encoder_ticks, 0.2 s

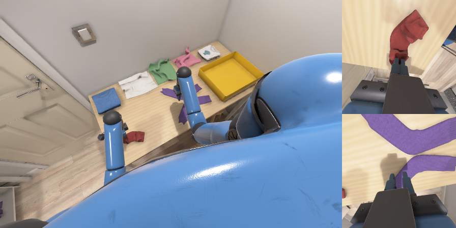R joints 12 13 96 0 -109 -11, 502 -301 111, 0 0 -100, 0 -100 0, 22. L joints -18 2 106 -8 -111 -69, 422 135 90, -1 13 -99, -99 -11 0, 4. Torso joints 726. Base. Camera 87 -27 851, 40 -19 -89, -43 -90 0
2179,2197,3142,2051,805,1918,22,1846,2067,3257,1961,787,1267,4,726,0,0,2048

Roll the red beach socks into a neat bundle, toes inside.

2179,2197,3141,2051,806,1918,22,1840,2069,3253,1954,785,1262,6,726,0,0,2048
